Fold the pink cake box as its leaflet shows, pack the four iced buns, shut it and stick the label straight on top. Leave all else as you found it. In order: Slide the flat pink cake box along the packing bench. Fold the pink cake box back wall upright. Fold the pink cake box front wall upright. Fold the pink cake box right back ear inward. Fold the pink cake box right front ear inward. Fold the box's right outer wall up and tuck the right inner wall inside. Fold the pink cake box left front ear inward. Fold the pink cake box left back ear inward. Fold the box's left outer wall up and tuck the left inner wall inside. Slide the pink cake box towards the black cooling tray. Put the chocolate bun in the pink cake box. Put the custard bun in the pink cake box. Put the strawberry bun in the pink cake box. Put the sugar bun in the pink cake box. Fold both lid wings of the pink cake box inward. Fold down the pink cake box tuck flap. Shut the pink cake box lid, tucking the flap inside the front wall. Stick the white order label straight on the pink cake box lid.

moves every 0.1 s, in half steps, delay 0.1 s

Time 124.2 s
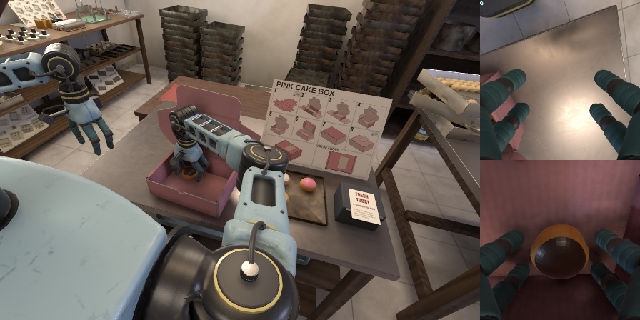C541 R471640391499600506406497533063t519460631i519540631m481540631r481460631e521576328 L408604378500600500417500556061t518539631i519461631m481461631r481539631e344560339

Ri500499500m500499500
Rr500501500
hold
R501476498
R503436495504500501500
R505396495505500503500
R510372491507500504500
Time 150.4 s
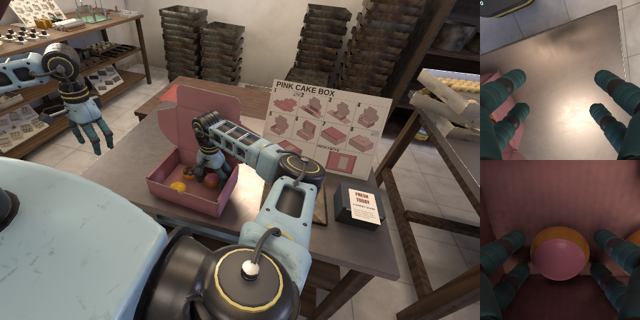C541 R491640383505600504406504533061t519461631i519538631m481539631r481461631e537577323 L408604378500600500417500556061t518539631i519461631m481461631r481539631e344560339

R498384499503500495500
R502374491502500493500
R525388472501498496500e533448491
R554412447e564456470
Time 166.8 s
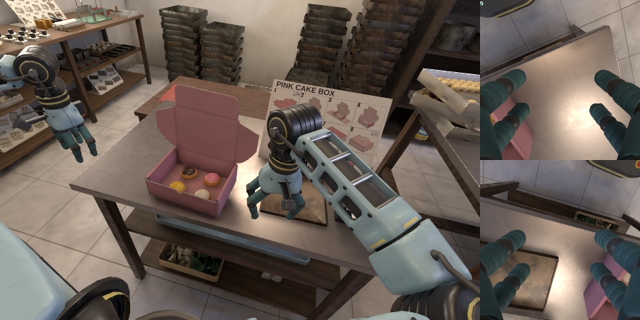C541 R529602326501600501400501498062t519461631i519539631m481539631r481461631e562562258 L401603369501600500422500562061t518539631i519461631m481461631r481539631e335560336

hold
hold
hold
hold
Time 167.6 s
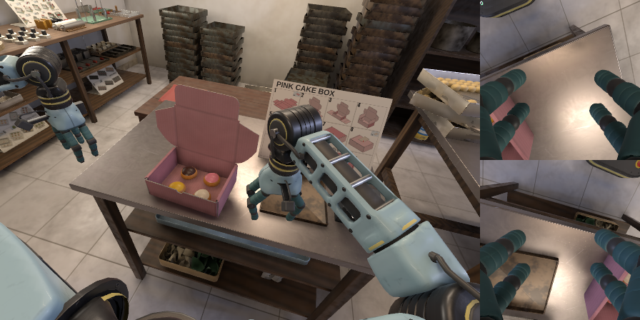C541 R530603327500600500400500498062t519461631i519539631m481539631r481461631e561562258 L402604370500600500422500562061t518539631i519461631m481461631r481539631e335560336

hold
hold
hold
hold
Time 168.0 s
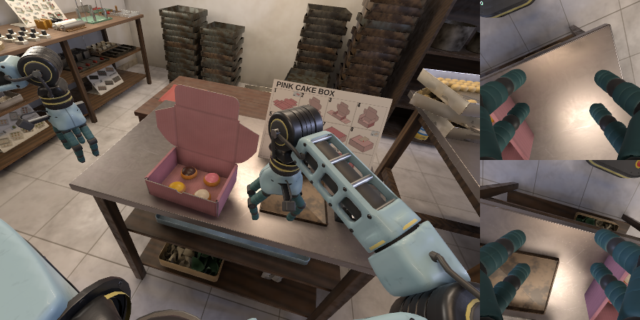C541 R530603327500600500400500498062t519461631i519539631m481539631r481461631e561562258 L402604370500600500422500562061t518539631i519461631m481461631r481539631e335560336

R494486519504486501500t500508500i500492500m500492500r500508500 L517486511503514497500t500492500i500508500m500508500r500492500
R487474541508472499500t500512500i500488500m500488500r500512500 L534474524507528495500t500488500i500512500m500512500r500488500
R483462557513460500500t500511500i500488500m500488500r500512500 L549462535510540492500t500488500i500512500m500512500r500488500
R482460566515454499500t500504499i500493499m500493499r500507499 L557460541512546491500t500493499i500512498m500512498r500488498
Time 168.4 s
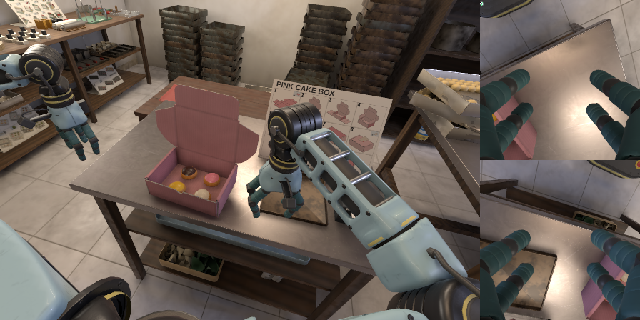C541 R529601331500600502401500490045t519470631i519532631m481531631r481469631e561561262 L405601373502600501427500568045t518530631i519469631m481469631r481531631e338559338

R480458569517452500500t500514496i500479494m500479494r500521494 L558458543514548491500t500497500i500504500m500504500r500496500
R480456569517452500500t500505499i500494499m500493499r500507499 L560456542514548491500t500491498i500513497m500512497r500488497
R480456569517452500500t500510498i500486496m500486496r500514496 L557456541514548491500t500500501i500499501m500499501r500502501
R480456569516452498500t500494502i500508503m500508503r500491503 L560456542514548491500t500502501r500503501
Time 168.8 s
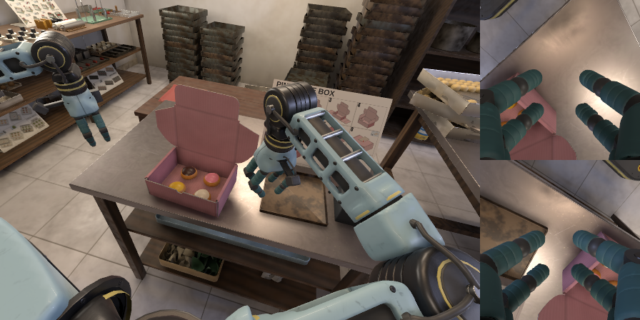C541 R527596340499600509405501468021t519480629i519518629m481517629r481483629e559561268 L413596379506600506444499583030t518524631i519478630m481477630r481522630e343558342

R480456569516452498500m500509502r500491502 L558458543514548491500i500494501
R479456570516452498500 L558458543514548491500
R480458569517452500500 L558458543514548491500
R480458569517450500500i500502500 L558458543514548491500
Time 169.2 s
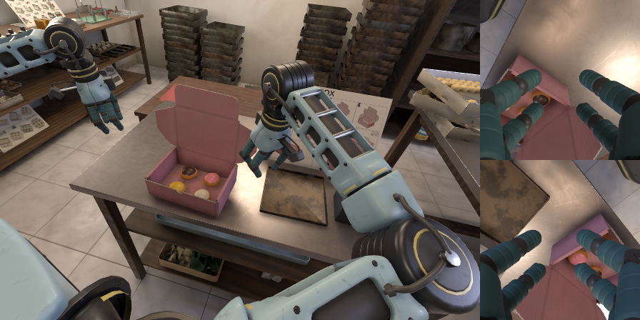C541 R524589351496599516416505446032t519475631i519524631m481523631r481477631e556559276 L422590386513599509467495594034t518525632i519475631m481475631r481525631e350557346

R480460569517452500500 L558458543516548490500
R481462571516452498500 L558460543516548490500
R483468575516454498500 L560466546514546491500
R485474580516456498500 L562474552512542493500
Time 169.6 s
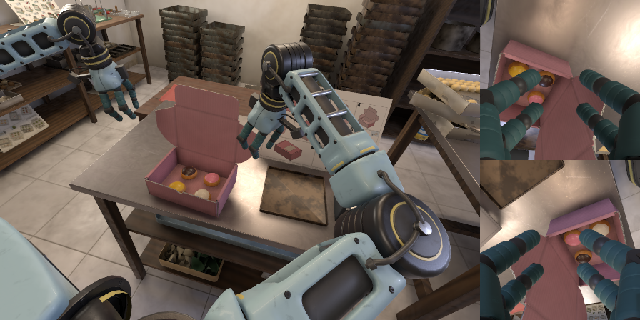C541 R521583362491597521433510426035t519474631i519526631m481525631r481475631e552557284 L432583393520597512491490599035t518525632i519475631m481475631r481525631e358555350

R488486590511460496500 L564486560511534496500
R491496597509466495500 L567496567511524500500
R493506603506468493500 L569506573510518503500
R494510600506472493500 L567512571508512504500
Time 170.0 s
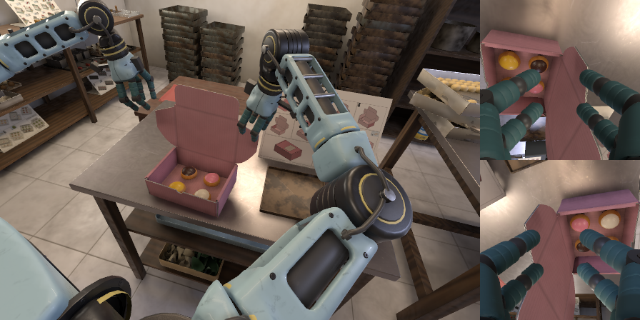C541 R519580376486596524451515414035t519474631i519526631m481525631r481475631e545555293 L441580402525596512511485598035t518525632i519474631m481475631r481525631e369553353

R496510572504480494500 L549510552505508502500
R497506539
hold
L502498499
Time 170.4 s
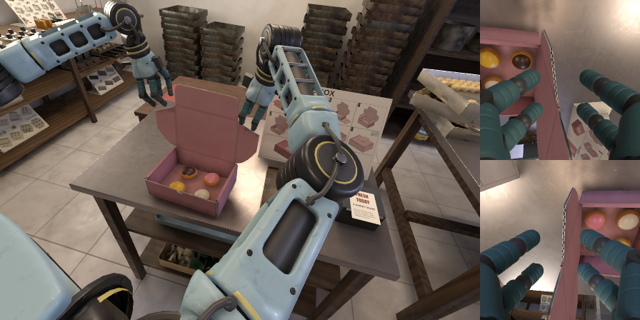C541 R518582389485596524464517408035t519474631i519526631m481525631r481475631e534552303 L450582412524596512517483597035t518525632i519474631m481475631r481525631e383551354

hold
hold
R499518498t500505500i500495500m500496500r500504500 L499520498t500494500i500505500m500506500r500495500
R499536496 L499538496
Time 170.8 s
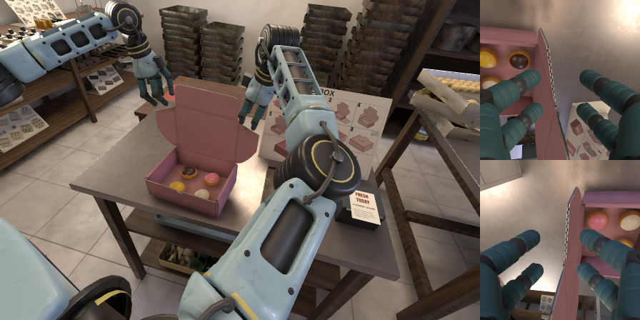C541 R518582389486596525464518409035t519474631i519526631m481525631r481475631e534553303 L450582412524596513517482597035t518525632i519474631m481475631r481525631e383551354

R499552492t500505500i500495500m500496500r500504500 L497552492t500494499i500505500m500506500r500495500
R497558492t500505500i500495500m500496500r500504500 L497556492t500493499i500505500m500506500r500495500
R499560492498500501500t500505500i500495500m500496501r500504501 L497560492i500505500m500506500r500495500
R497558492t500505500i500495500m500496501r500504501 L497556492t500495500i500505500m500506500r500495500
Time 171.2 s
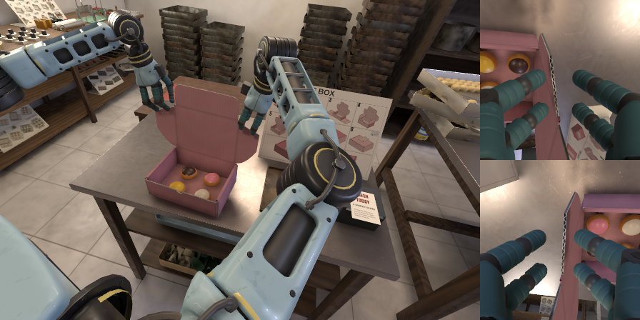C541 R518589389486596525463518409023t519481631i519520631m481521631r481480631e536556302 L450588411524596513517482597021t518518631i519480631m481482631r481520631e381554354

R498542494t500505500i500495500m500496500r500504500 L497542492t500496500i500505500m500506500r500495500
R498524494t500505500i500495500m500494500r500506500 L496524495t500496500i500505500m500506500r500495500
Rt500505500i500495500m500494500r500506500 Lt500496500i500505500m500506500r500495500
R499502496500502500500t500505500i500495500m500495500r500505500 L499502496498498501500t500496500i500505500m500506500r500495500
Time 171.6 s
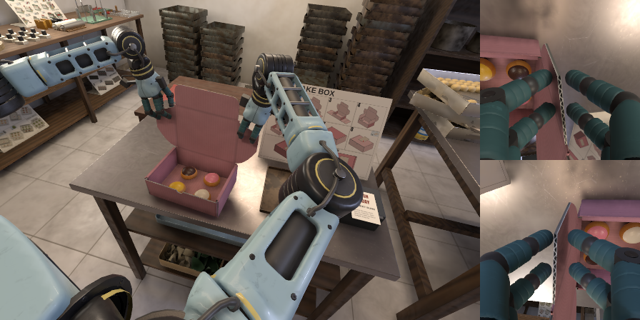C541 R518596389486596524464517409009t519488631i519513631m481515631r481486631e537560301 L450596411524596514517482597008t518511631i519487631m481490631r481513631e379558354

R495498493498516501500t500505500i500495500m500494500r500505500 L499500492496484501500t500496500i500505500m500506500r500495500
R494498489496530501500t500501500i500495500m500494500r500506500 L500498487494470502500t500496500i500505500m500502500r500495500
R491498486494542500500t500499500i500495500m500494500r500505500 L500498483493456505500t500501500i500505500r500500499
R489498483494548500500t500502499i500499499m500498499r500501499 L499498481491450505500t500498499i500503498m500506497r500496498
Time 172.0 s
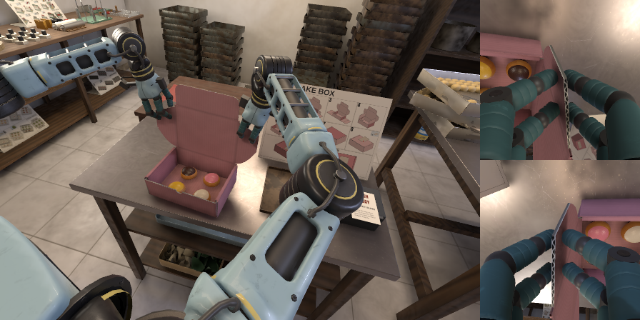C541 R518596388487596524458517411001t519491632i519509631m481509631r481491631e537560301 L450596410523596513511484598001t518508631i519491631m481493632r481510632e379558354

R488498483492550501500t500507498i500496498m500494497r500505498 L501498480491448503500t500494497i500507496m500512495r500491496
R488498483492552501500t500511496i500491495m500490495r500510495 L503498480492448501500t500490495i500510494m500515492r500487494
R486498486492552503500t500511495i500488494m500487493r500512494 L505498479494446500500t500490495r500487494
R484496487494552502500m500486493r500510495 L506498481494446500500i500509496m500515493
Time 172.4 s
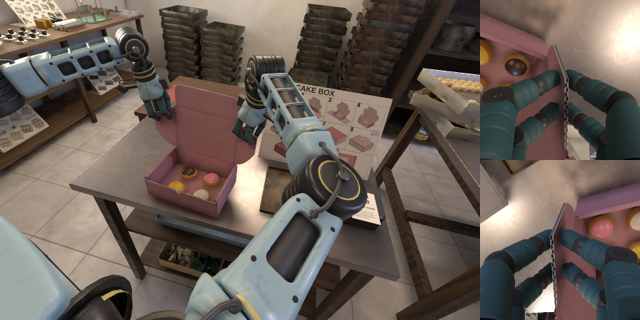C541 R517596386493597523437513424000t519492632i519507631m481509631r481493631e538559300 L450596408517597514485488598000t518508631i519493630m481494632r481508631e380557354

R483496487494552502500 L506496481494446502500t500491496
R483496487495552504500m500487494 L506496481494446502500
R483498489495552504500 L508498480496446499500
R481498490495552504500 L508498482495446498500
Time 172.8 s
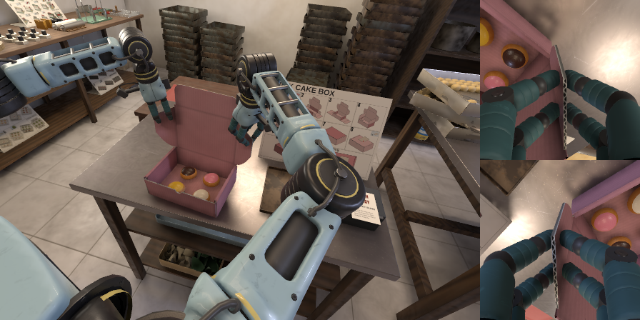C541 R515596384498598521418511444000t519492631i519506630m481508631r481494630e537559301 L451596405512598516458491590000t519508630i519493630m481494631r481508631e381557354

R482498492497552503500 L511498483497448497500
R482498492497554503500 L511498483497448497500
R481498494498554505500 L512498485497448497500
R481498494499552504500 L512498485497446497500
